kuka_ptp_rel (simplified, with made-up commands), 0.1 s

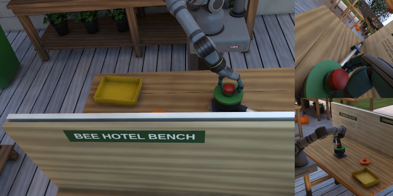R joints 57 58 73 95 -27 49 -58, 513 47 124, 0 -2 -100, 33 94 -2, 53, tips 13 6 105, 18 72 106, 3 72 106. Torso joints 558. Base. Camera 1263 -110 918, -65 -16 -74, -9 99 -13

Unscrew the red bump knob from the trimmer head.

PTP_REL {A1 -3.53, A2 -7.99, A3 -5.31, A4 4.00, A5 1.80, A6 -7.05, A7 11.21}
GRIP(53.0)
